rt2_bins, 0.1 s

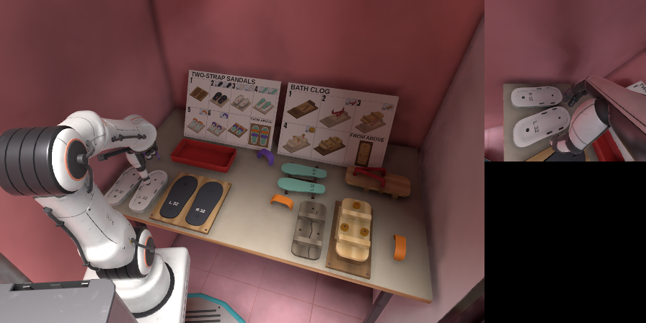R 469 71 125, 1 -1 -100, 91 42 1, 89, tips 22 12 177, 34 122 178, 9 122 178, -14 57 94, -31 56 84. Base. Camera -343 -293 902, 73 0 -68, -3 -100 -4

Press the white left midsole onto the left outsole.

0 127 129 128 128 128 142 90 128 128 128 128 128 128 128 128 128 128 128 128 128 128 128 128 128 128
